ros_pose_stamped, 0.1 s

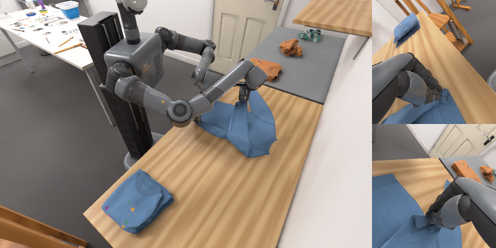R 588 71 112, -1 0 -100, -16 99 0, 0, tips 14 42 124, 23 46 123, 6 54 126, -13 48 121. L 379 -67 28, -1 0 -100, 28 96 0, 0, tips 14 -40 124, 24 -50 125, 6 -51 125, -13 -48 121. Camera 561 -737 733, -23 64 -73, 95 31 -3
right_pose: {position: {x: 0.5880, y: 0.0712, z: 0.1122}, orientation: {x: 0.081, y: -0.997, z: 0.002, w: 0.003}}
right_gripper: {position: 0.0000}
right_thumb: {thumb_x: 0.0138, thumb_y: 0.0420, thumb_z: 0.1236}
right_index: {index_x: 0.0234, index_y: 0.0456, index_z: 0.1233}
right_middle: {middle_x: 0.0056, middle_y: 0.0539, middle_z: 0.1258}
right_ring: {ring_x: -0.0126, ring_y: 0.0479, ring_z: 0.1208}
left_pose: {position: {x: 0.3789, y: -0.0668, z: 0.0282}, orientation: {x: -0.140, y: -0.990, z: 0.001, w: 0.003}}
left_gripper: {position: 0.0000}
left_thumb: {thumb_x: 0.0142, thumb_y: -0.0397, thumb_z: 0.1239}
left_index: {index_x: 0.0237, index_y: -0.0503, index_z: 0.1248}
left_middle: {middle_x: 0.0056, middle_y: -0.0514, middle_z: 0.1247}
left_ring: {ring_x: -0.0126, ring_y: -0.0479, ring_z: 0.1214}

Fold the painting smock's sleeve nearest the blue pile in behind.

right_pose: {position: {x: 0.5877, y: 0.0712, z: 0.1121}, orientation: {x: 0.081, y: -0.997, z: 0.002, w: 0.003}}
right_thumb: {thumb_x: 0.0232, thumb_y: 0.0802, thumb_z: 0.1025}
right_index: {index_x: 0.0218, index_y: 0.0259, index_z: 0.1131}
right_middle: {middle_x: 0.0056, middle_y: 0.0388, middle_z: 0.1186}
right_ring: {ring_x: -0.0122, ring_y: 0.0481, ring_z: 0.1204}
left_pose: {position: {x: 0.3807, y: -0.0616, z: 0.0241}, orientation: {x: -0.143, y: -0.990, z: 0.000, w: 0.003}}
left_thumb: {thumb_x: 0.0229, thumb_y: -0.0790, thumb_z: 0.1025}
left_index: {index_x: 0.0218, index_y: -0.0262, index_z: 0.1122}
left_middle: {middle_x: 0.0056, middle_y: -0.0391, middle_z: 0.1179}
left_ring: {ring_x: -0.0131, ring_y: -0.0478, ring_z: 0.1214}
